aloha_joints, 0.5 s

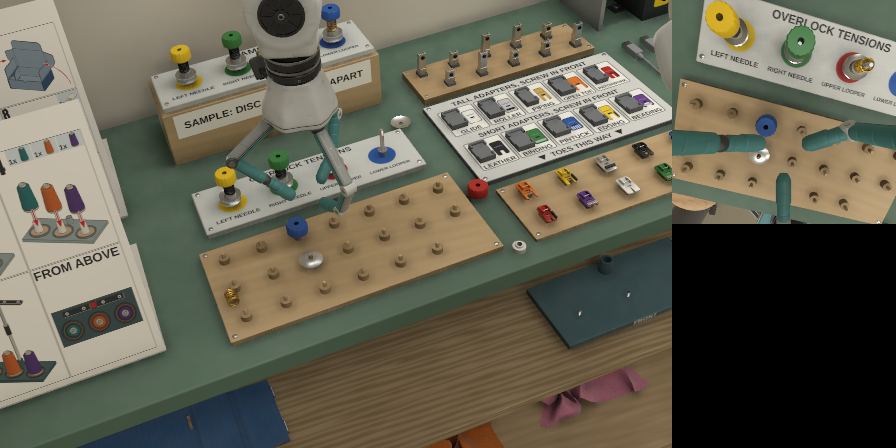R joints 36 113 -63 98 -73 61 -8, 292 -618 48, 0 0 -100, -99 12 0, 40, tips 0 -26 168, 22 13 168, -23 13 168. Torso joints 351. Base. Camera 368 112 732, -10 -71 -70, -97 22 -9
[0.626, 1.975, -1.102, 1.712, -1.273, 1.073, -0.132, 0.23, 0.000, -0.026, 0.168, 0.022, 0.013, 0.168, -0.023, 0.013, 0.168, 0.351, 0.000, 0.000, 0.000]

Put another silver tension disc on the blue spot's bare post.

[0.622, 1.964, -1.096, 1.718, -1.284, 1.072, -0.135, 0.23, 0.000, -0.027, 0.167, 0.023, 0.013, 0.167, -0.023, 0.013, 0.168, 0.351, 0.000, 0.000, 0.000]
